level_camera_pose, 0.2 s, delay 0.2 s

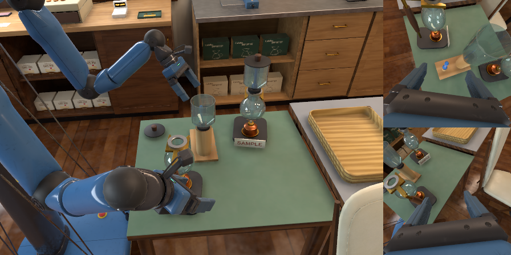R -17 557 438, 51 71 49, 69 0 -73, 80. L -31 603 960, 54 81 -24, -41 0 -91, 94. Base. Camera 1583, -3 63 77, 100 4 0
R496639360551571549569500427080 L492651490554581476459500409094 B500500500

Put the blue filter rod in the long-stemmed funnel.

R496639359 L497658488554581476459500409054
